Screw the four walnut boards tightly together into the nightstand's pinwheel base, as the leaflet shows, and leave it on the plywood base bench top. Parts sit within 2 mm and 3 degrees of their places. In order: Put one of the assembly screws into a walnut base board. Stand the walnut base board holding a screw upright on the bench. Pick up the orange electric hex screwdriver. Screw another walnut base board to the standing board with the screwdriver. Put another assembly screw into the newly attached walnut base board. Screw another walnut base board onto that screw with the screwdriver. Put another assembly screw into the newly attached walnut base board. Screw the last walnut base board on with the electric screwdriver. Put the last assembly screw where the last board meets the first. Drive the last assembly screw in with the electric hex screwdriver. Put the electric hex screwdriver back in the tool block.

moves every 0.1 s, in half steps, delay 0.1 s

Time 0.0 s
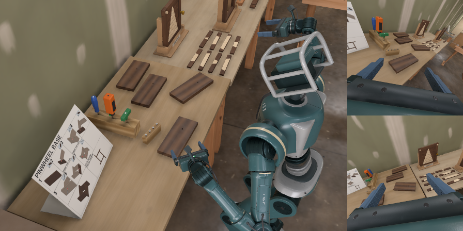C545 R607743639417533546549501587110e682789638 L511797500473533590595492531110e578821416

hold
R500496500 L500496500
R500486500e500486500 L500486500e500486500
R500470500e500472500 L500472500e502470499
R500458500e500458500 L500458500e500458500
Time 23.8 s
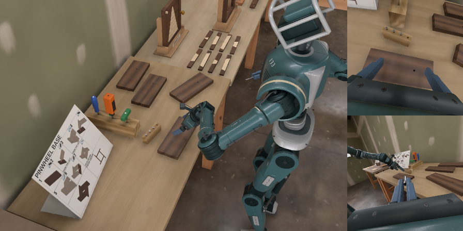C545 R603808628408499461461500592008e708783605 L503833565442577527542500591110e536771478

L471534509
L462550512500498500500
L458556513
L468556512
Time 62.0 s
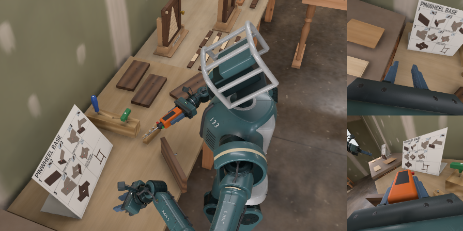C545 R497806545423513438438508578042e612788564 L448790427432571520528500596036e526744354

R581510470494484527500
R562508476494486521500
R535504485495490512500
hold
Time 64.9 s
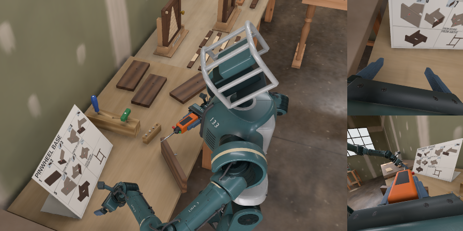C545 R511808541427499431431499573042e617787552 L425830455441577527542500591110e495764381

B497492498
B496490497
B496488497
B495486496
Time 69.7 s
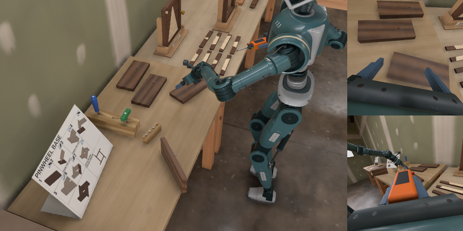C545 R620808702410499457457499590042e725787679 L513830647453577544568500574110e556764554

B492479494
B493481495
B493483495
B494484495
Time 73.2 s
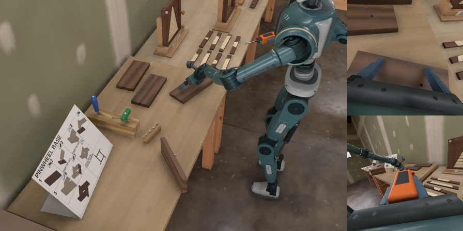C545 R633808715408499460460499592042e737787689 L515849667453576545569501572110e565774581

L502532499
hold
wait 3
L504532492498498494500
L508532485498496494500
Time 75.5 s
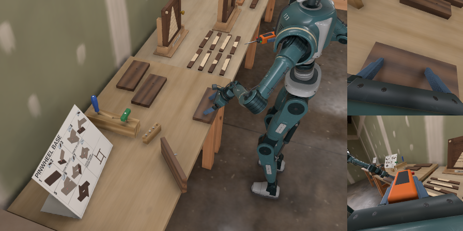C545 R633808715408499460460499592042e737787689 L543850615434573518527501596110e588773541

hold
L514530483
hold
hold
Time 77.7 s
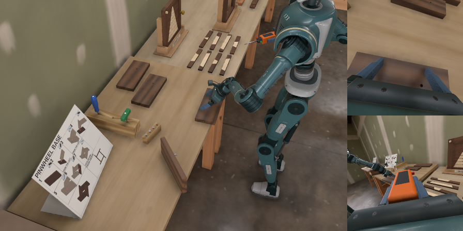C545 R633808715408499460460499592042e737787689 L538850625436574520531501595110e584776547

L541534485
L547534481
L544534480
L542534480
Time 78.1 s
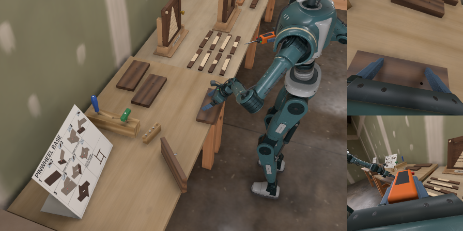C545 R633808715408499460460499592042e737787689 L542850624436574521532501595110e585776546

L538534482
L534534483
hold
L521534487
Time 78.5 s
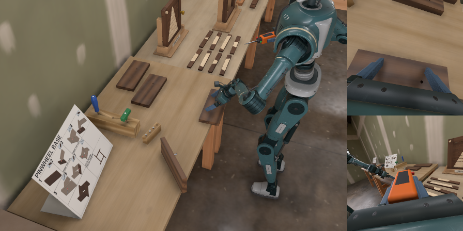C545 R633808715408499460460499592042e737787689 L546850622435573521532501595110e587776544

hold
L519534488
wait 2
L512522492
L507508496
L504480499
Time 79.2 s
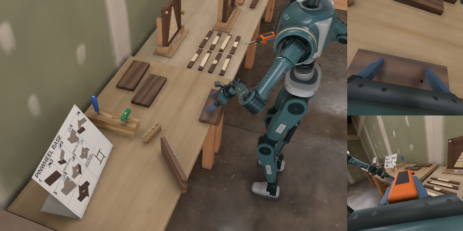C545 R633808715408499460460499592042e737787689 L546850622437575521532501595110e586776544

L504452501499502496500
L513444502495510510500
L529458499488516521500
L535472499485520526500
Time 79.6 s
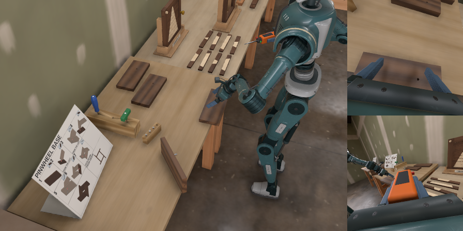C545 R633808715408499460460499592042e737787689 L549841622436574521536505593110e587773542

L529480499486520528500
L523486501486522529500
L521488502486522529500
L520492502486522528500
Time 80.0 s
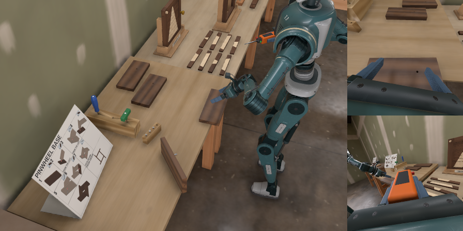C545 R633808715408499460460499592042e737787689 L554837622427564523546521586110e588774541

L519494500486520528500
L519496500486520528500e503508503
L520498502486520528500
L516498503486522528500
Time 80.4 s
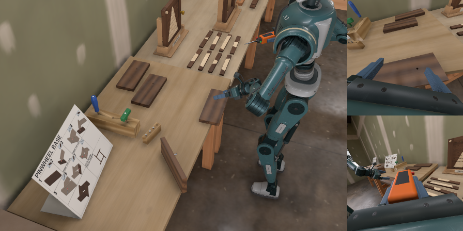C545 R633808715408499460460499592042e737787689 L559836623418549530552543573110e590776541

L517500501486522528500
L517500501486522528500
L518500503486520528500
L516500503486520528500
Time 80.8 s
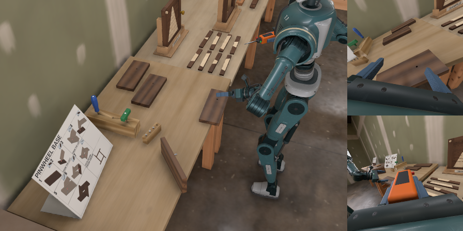C545 R633808715408499460460499592042e737787689 L563835623415536538553561559110e592778541

L516502503486522528500
L518504503486522528500
L518504503486522528500
L518504503486520528500
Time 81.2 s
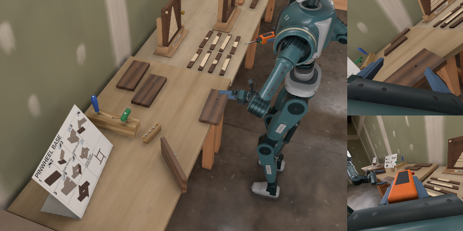C545 R633808715408499460460499592042e737787689 L566836624415525547547575545110e592779541

L516506503486520528500
L516506503486522528500
L518508503484522528500
L518508503486520528500
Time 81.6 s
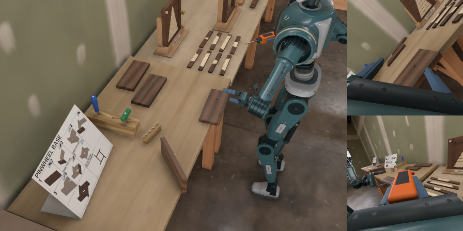C545 R633808715408499460460499592042e737787689 L569837625419514558536588530110e593780541

L518508503486520528500
L518508503485522526500
L518510503485522526500e492500507
L516512503486522528500
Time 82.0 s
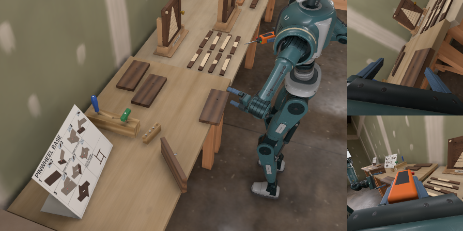C545 R633808715408499460460499592042e737787689 L574839626429505570519597513110e593780542

L516516503486520528500
L514530504488516523500
L511546503492512515500
L506556500496506508500
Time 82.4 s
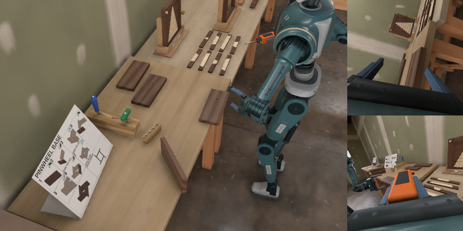C545 R633808715408499460460499592042e737787689 L576842626437500578503600502110e592782544

L504554499
L500534500
hold
hold
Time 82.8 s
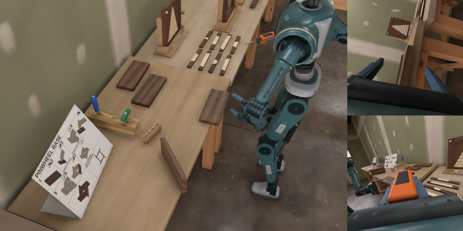C545 R633808715408499460460499592042e737787689 L577852626439499580500600501110e593789549

L500500500
hold
hold
L484504488498500501460
L466508477498500501460
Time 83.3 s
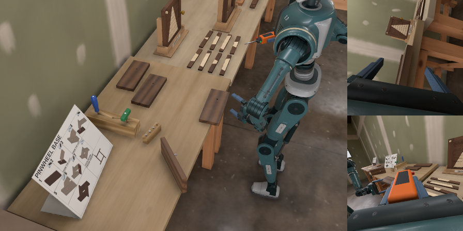C545 R633808715408499460460499592042e737787689 L577853626439500580500600500110e593789549

L449508472500500500460
L444508476502502499460
L447506485500500500460e483490505
L458504494500500500463
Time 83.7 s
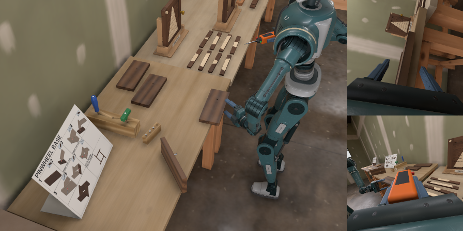C545 R633808715408499460460499592042e737787689 L565854621440500580500600500072e591786549

L471502501
L480500502
L488498502
hold
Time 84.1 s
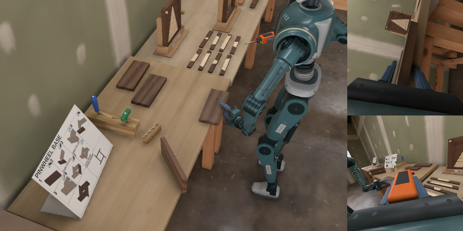C545 R633808715408499460460499592042e737787689 L561854621440500580500600500044e589785549

hold
L500500500
L500502500500500500460
L500502500500500500460
L500500500500500500462
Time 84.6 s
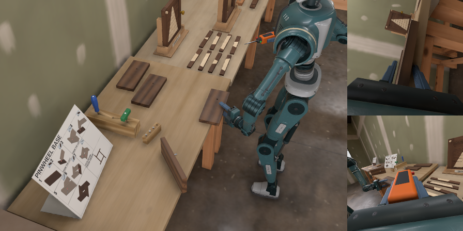C545 R633808715408499460460499592042e737787689 L560854621440500580500600500033e589785550

hold
hold
hold
hold
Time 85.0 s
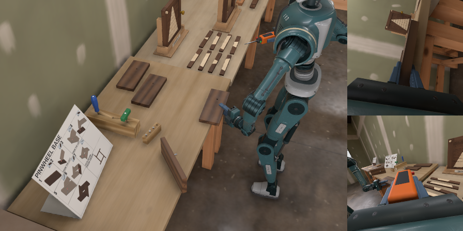C545 R633808715408499460460499592042e737787689 L560854621440499580499600500022e589785549

hold
L504488499
L506474498
L504454499502498499500
L501442504506494498500
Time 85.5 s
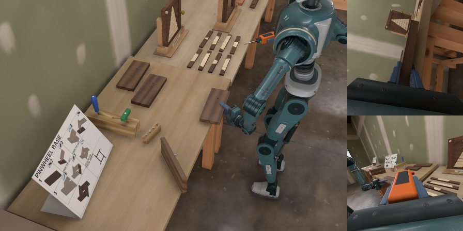C545 R633808715408499460460499592042e737787689 L561851621440501580501600500022e589783547

L490442509512486492500
L480450517517480486500
L473454521520476485500
L472458524520476485500
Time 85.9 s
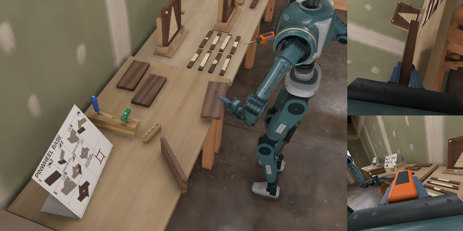C545 R633808715408499460460499592042e737787689 L558839624429499570510599511022e589778543

L474460523522476483500e493502511
L473462521520476483500
L473462521520476483500
L473464521520476483500
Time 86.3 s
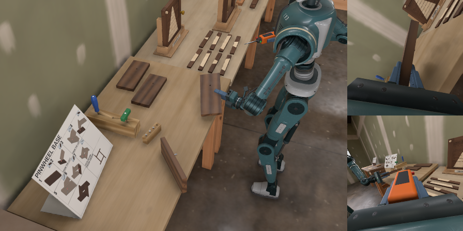C545 R633808715408499460460499592042e737786689 L552832628418500558518595526022e588778544

L476464522520476485500
L476464522520476485500
L476466522520476483500
L475466520520476483500
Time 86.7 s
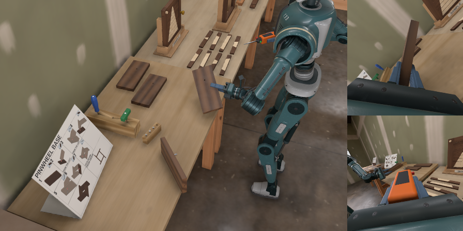C545 R633808715408499460460499592042e737786689 L546824633408504540524585546022e587781549

L477468520520476483500
L475470520520476485500
L476472522520476485500
L477472522520476483500
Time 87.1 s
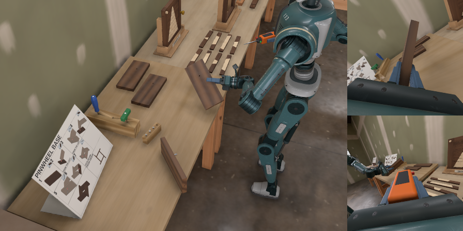C545 R633808715408499460460499592042e737786689 L541818637404512524525574563022e585785555

L477472522520476483500
L477472522518476484500e480512544
L477474522518476484500
L477474522520476483500
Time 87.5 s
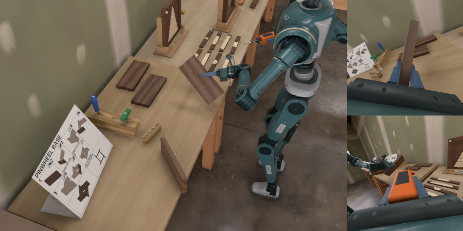C545 R633808715408499460460499592042e737787689 L537813641403521510522562575022e582788561

L479476521520476485500
L479478521520476485500
L480480523520476483500
L480478523520476483500
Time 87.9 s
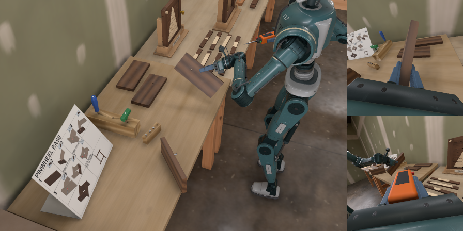C545 R633808715408499460460499592042e737787689 L532809646407535495513545588022e579791574

L480478523518476484500
L480480523518476484500
L480482523520474483500
L481482525520474483500
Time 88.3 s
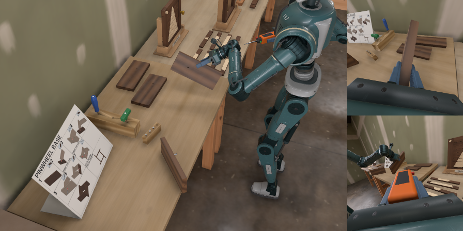C545 R633808715408499460460499592042e737787689 L528805650413547486502533595022e578792582

L482482524520476483500
L482482524520476483500
L482484524520476483500
L481484525520476483500
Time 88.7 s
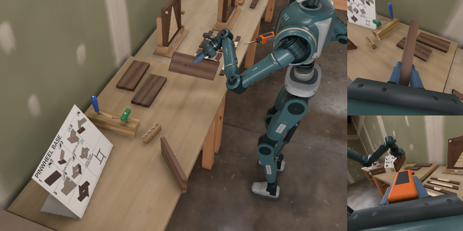C545 R633808715408499460460499592042e737787689 L524802655424561479488518597022e576792595

L481484525520476483500
L483486526520476483500
L485488526518476484500
L487490525518478484500
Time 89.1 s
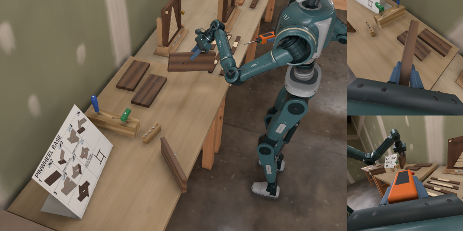C545 R633808715408499460460499592042e737787689 L520800661437574476472506596022e575789606

L488492521515482487500
L490492516512486490500
hold
L501496502502498499500
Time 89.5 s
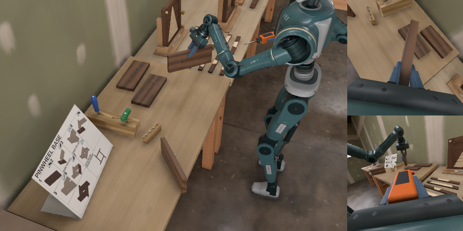C545 R633808715408499460460500592042e737787689 L517799665447582477460500592022e575786615

hold
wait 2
B500502500
B500504500
L500498500 B500507500
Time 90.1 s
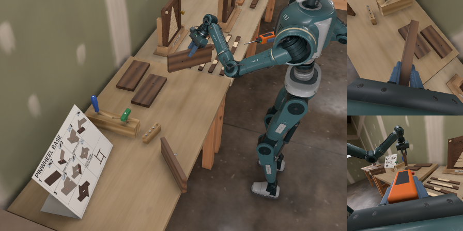C545 R633808715408499460460500592042e737787689 L517799664447582477460500592022e575785614

L500498500501500497500 B500509500
B501510500
L500496500500500500500 B501512500
B500515500
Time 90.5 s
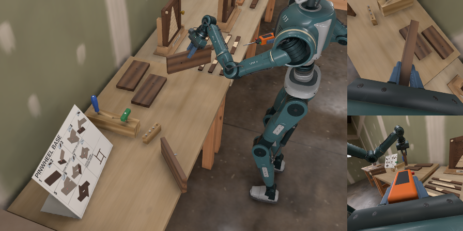C545 R631808711408499460460499592042e735787685 L516799661448582477460500592022e573785611

B500517500
B501518500
B501520500
B501522501
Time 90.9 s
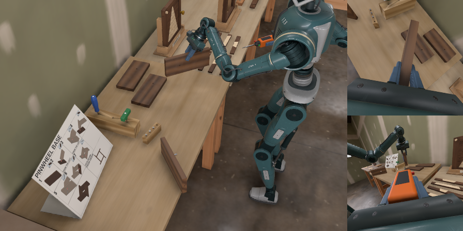C545 R629808706408499460460499592042e733787680 L513798655448582477460500592022e571785606

B500524501
B501526500
B501528500
L502498499 B501530500
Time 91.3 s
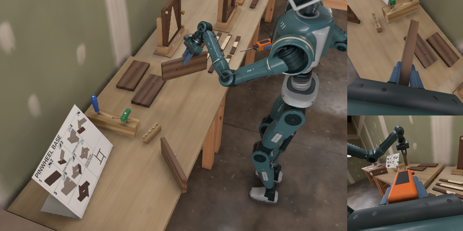C545 R624808695408499460460499592042e728787668 L509798645448582477460500592022e565785594

B501531500
B501532500
B501533501
B501534501
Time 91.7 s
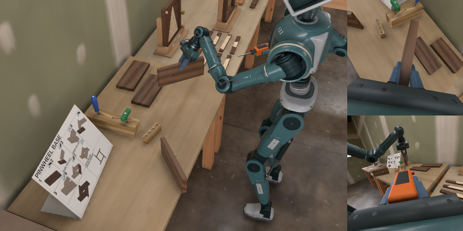C545 R620808684408499460460499592042e724787659 L504799634448582477460500592022e562785584

B501535500
B501537500
B501538500
B501539500
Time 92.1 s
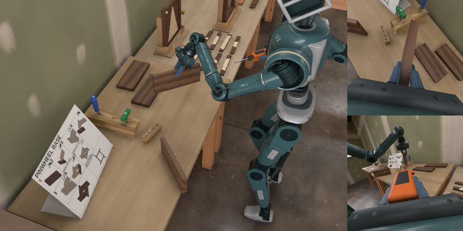C545 R613808669409499460460500591042e716787641 L498799618448582477460500591022e554785567

B501540500
B501540501
B501541501
B501541500
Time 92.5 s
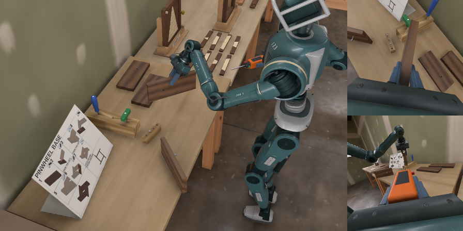C545 R606808653409499459459499591042e710787626 L491799602448582477459500591022e548785551

B502541500
B502541500
B501542501
B501542501
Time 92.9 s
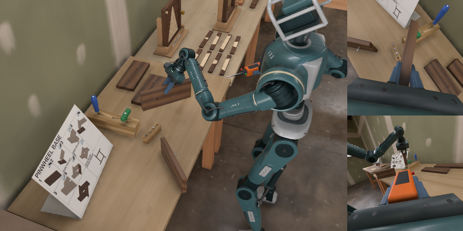C545 R599808637409499459459500591042e703787609 L484799586448582477459500591022e541785534

B501542500
B501541500
B501541500
B502541501
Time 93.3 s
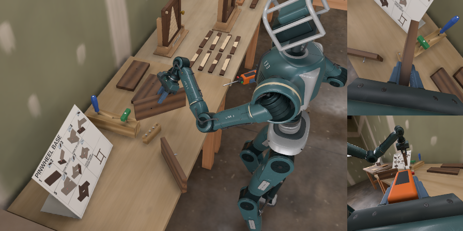C545 R593808620409499459459499591042e696787593 L477799569448582477459500591022e534785518

B502540500
B501539500
B501538500
B501538501
